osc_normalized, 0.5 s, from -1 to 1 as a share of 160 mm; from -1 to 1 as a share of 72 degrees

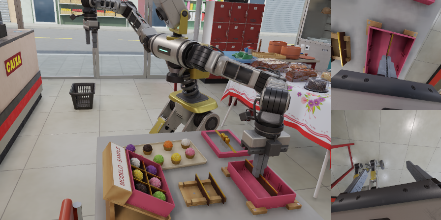R 352 -354 241, 0 0 -100, 0 -100 0, 110. L 206 690 45, 0 0 -100, -95 31 0, 1. Camera 748 1056 455, -49 -78 -38, -86 51 6

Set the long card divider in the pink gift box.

[0.000, 0.000, 0.000, 0.000, 0.000, 0.000, -1.00, 0.000, -0.001, -0.076, 0.000, 0.000, 0.000, 1.00]
